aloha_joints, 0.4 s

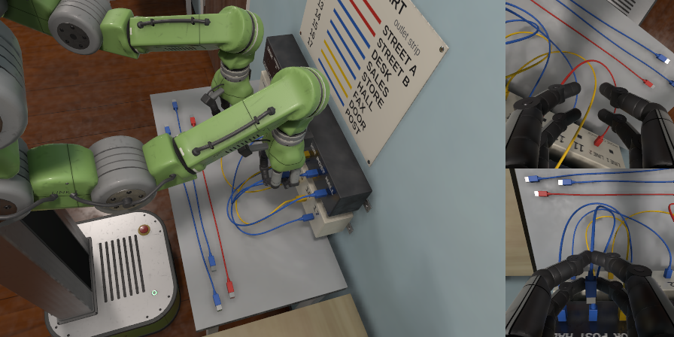R joints -4 -16 70 62 112 156 27, 481 -170 253, -1 -1 -100, 0 100 -1, 0, tips 19 -2 146, 18 7 146, -18 12 146, -18 -11 146. L joints -24 -26 86 43 49 -132 13, 437 31 219, -2 -1 -100, -50 87 0, 21, tips 19 18 146, 18 -18 146, -18 -18 147, -18 19 147. Torso joints 802. Base. Camera 254 -530 925, 23 49 -84, 95 -29 10
[-0.426, -0.447, 1.498, 0.759, 0.861, -2.303, 0.224, 0.16, 0.019, 0.018, 0.146, 0.018, -0.018, 0.146, -0.018, -0.018, 0.147, -0.018, 0.019, 0.147, -0.075, -0.279, 1.216, 1.082, 1.961, 2.728, 0.473, 0.00, 0.019, -0.002, 0.146, 0.018, 0.007, 0.146, -0.018, 0.012, 0.146, -0.018, -0.011, 0.146, 0.802, 0.000, 0.000, 0.000]

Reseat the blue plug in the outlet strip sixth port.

[-0.212, -0.544, 1.459, 0.827, 0.801, -2.231, 0.223, 0.17, 0.019, 0.018, 0.146, 0.018, -0.018, 0.147, -0.018, -0.019, 0.147, -0.018, 0.018, 0.147, -0.271, -0.124, 1.059, 1.047, 2.065, 2.613, 0.780, 0.00, 0.019, 0.028, 0.124, 0.018, -0.036, 0.113, -0.018, -0.031, 0.115, -0.018, 0.032, 0.115, 0.809, 0.000, 0.000, 0.000]
